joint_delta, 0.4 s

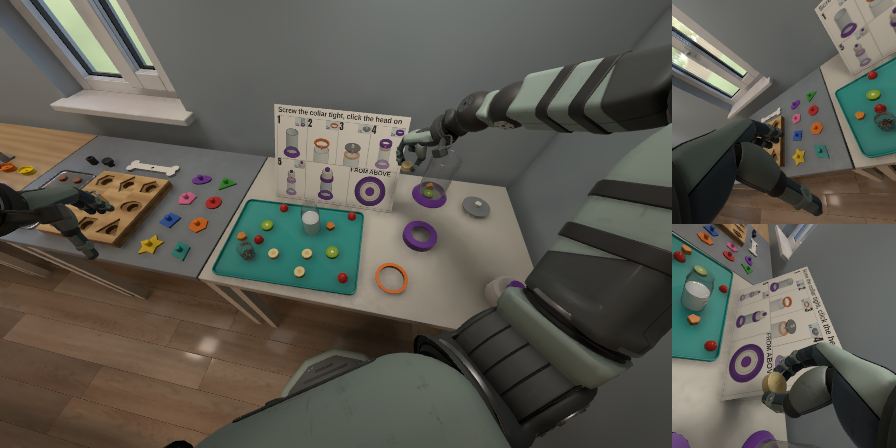R joints 162 32 -15 102 -6 -25 -49, 512 -374 217, 0 1 -100, 94 35 0, 24, tips 14 20 105, 20 57 106, 5 57 105, -9 35 49. L joints 161 54 47 118 68 -11 -31, 462 279 299, 0 -1 -100, -100 0 0, 81, tips 13 10 103, 18 -89 104, 3 -89 105, -11 -90 102. Torso joints 669. Base. Head -20 54. Camera 122 -25 612, 55 -20 -81, -34 -94 0

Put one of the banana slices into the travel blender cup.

R411585472284471399478485t501506499i500497499m500499499r500500500
